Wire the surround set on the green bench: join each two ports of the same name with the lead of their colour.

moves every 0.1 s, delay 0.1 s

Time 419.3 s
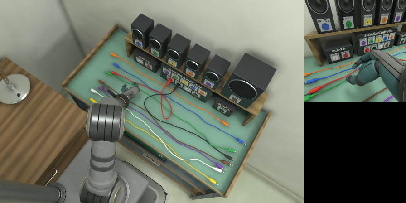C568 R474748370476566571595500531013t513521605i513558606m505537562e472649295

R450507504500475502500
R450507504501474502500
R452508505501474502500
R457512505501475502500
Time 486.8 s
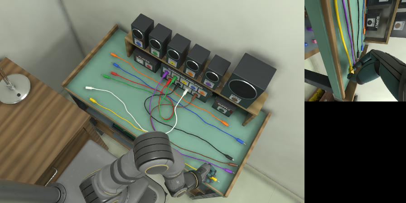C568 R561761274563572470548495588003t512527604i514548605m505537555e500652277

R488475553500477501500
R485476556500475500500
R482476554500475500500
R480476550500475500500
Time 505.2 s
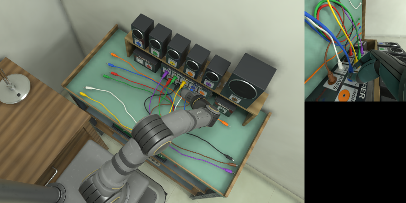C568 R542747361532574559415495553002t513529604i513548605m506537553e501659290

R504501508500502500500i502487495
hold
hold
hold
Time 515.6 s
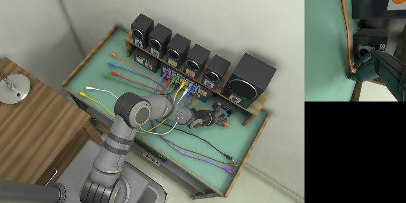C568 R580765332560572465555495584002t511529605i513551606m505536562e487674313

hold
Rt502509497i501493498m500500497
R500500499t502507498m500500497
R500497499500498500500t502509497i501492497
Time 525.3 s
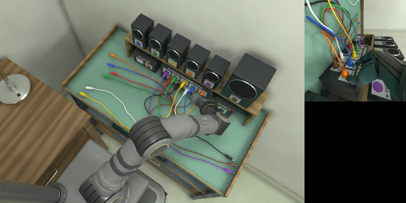C568 R551739351539574555422495562013t514522604i513558606m506537559e498655287

R516493448500525500500m500500502
R520497445500525499500
R522500444500525499500
R523503444500526499500
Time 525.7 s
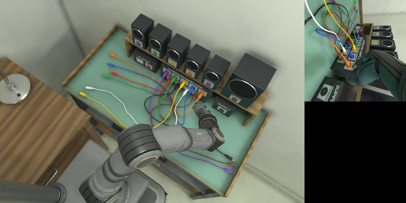C568 R555736335552574543441495580013t513521604i513558605m505536562e492648280

R523506444500526500500
R523509445500526500500
R523512446500525499500
R522515447500525499500
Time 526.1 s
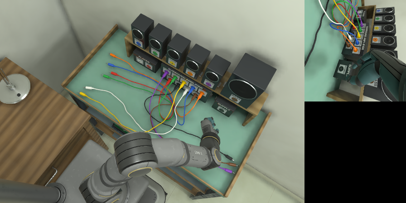C568 R563737317563573527466495594013t513521604i513558605m505536562e491646275

R522520448500526499500
R522523449500526499500
R522526449500526500500e517512505
R522527450499526499500
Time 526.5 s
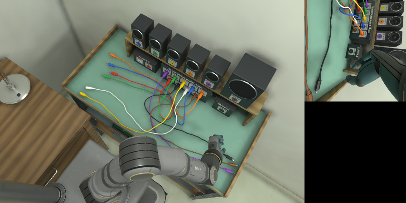C568 R570743300568572509493495600013t513521604i513558605m505536562e494647273

R520530455499525499500
R517532462499524499500
R511533475500520500500
R506533487500516500500
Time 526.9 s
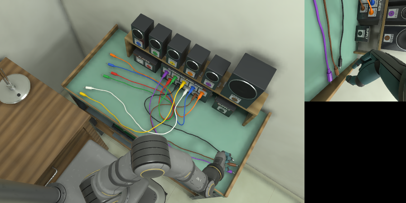C568 R576752284569572490520495598013t513521604i513558605m505536562e500652276

R502528495
R501522499
R500514500
R500507500500501500500
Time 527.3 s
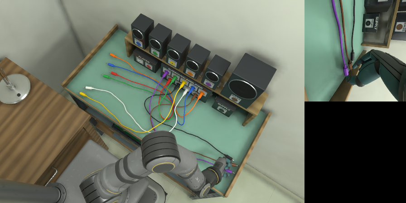C568 R578761281567572481533495594013t513521604i513558605m505536562e506658279

hold
hold
hold
R500503501t500501500i500498500
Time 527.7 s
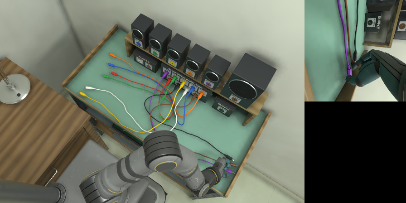C568 R578763280566572480534495594013t513521604i513558605m505536562e507659280

R500506501t500504500i500496500
R500506501
Ri500496500
Rt500503500i500496500
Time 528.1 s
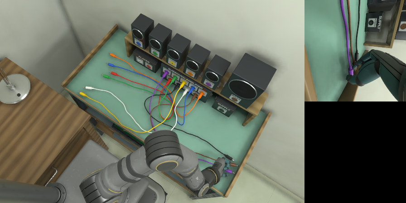C568 R578764281566572480534495594009t513523604i513555605m505536562e508660280

Ri500496500
Rt501503500i500496500
Rt501503500i500495500
Rt501504500i500495500
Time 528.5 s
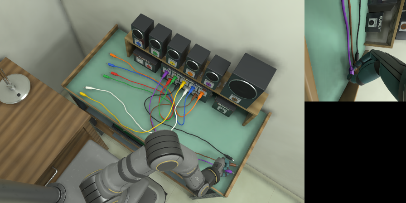C568 R578765281566572480534495594005t512526604i513551605m505537562e508661280

Rt501502500i500499500
Rt502504499i501495498m500500499
Rt502509497i502491496m500500497
Rt502507498i501493497
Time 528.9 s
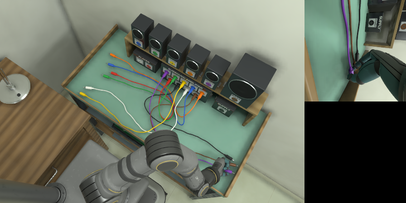C568 R578765281566572480534495594004t512526604i513549606m505537562e508661280

R498497501500498500500t502506499i501496499m500500497
R495492502500496500500m500500497
R490482505500491500500t501505499
R485473508500487501500i500495498m500500497
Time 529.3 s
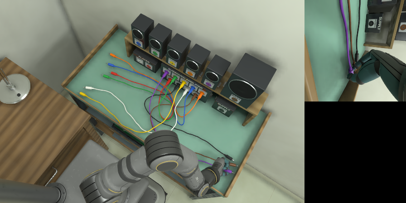C568 R577764281567572481533495594003t512527604i514548605m505537559e507660280

R480463514500482501500
R475457519499478501500i500494498m500500498
R473453524499475501500t501507498i501493498m500500498
R472451525499474502500t501509497i501492497m500500498
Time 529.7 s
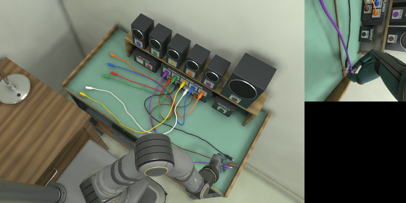C568 R572754285568572492516495599003t512527604i513548605m505537556e500652276

R472451526500474502500t501510497i502491497
R472451526500474502500t501511496i502489496m500501498
R473454528499473502500t501512496i502488496
R474456530499473502500
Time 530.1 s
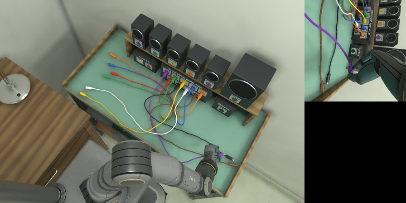C568 R563739294567573511488496599002t512527604i514548605m505537554e488643269

R477461534499473502500i502488495
R479465538499473502500
R481471543500474502500
R483476548500474502500t501510497i501491497
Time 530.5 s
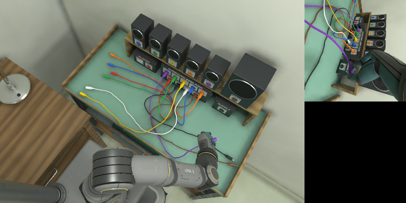C568 R555726305560575529460497592002t512527604i514547605m505538553e480639266

R486482552500474502500t501506498i500495498
R488486556500473502500t501505499i500496499
R489489559500474502500m500500501
R490492560500474502500
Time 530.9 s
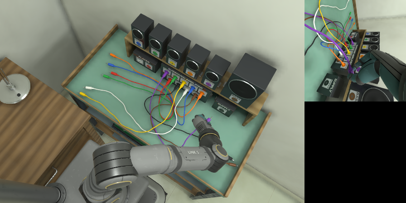C568 R549719321548576544436496576003t512527604i513548605m505538553e481640269

R494498557500478502500i501494498
R499504552500482501500t501507498i501493497
R506512543500488501500t501508498i502491497
R510516534t501510497i502491497m500500499
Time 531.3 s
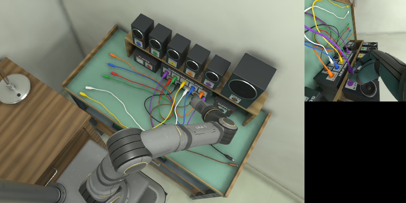C568 R547718339533577554418495558003t512527604i513548605m505538554e488645278

R512515525t501511496i502490496
R511511518t501513496i501489496
R507506511t501510497i501490496
Rt501506498i500495498
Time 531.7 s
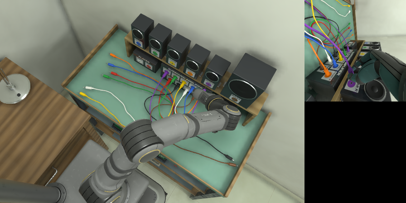C568 R550722349530577556415494553002t512528604i514547605m505538553e495651284

Rt501504499i501496499
Rm500500501
R501500500
Rt501506498i501494498
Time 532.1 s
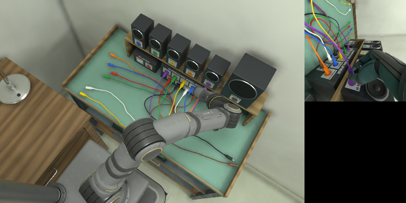C568 R551723350530577556415494553003t512527604i514548605m505538553e495652285

hold
R501500500
R503501502
R505502503
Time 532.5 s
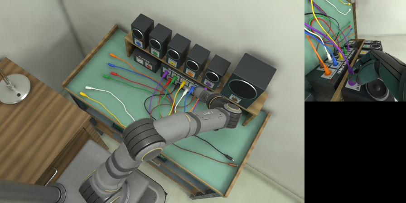C568 R551723350530577556415494553003t512527604i514548605m505538554e496653285

R506502504
R505501505
R504501505
R503500505
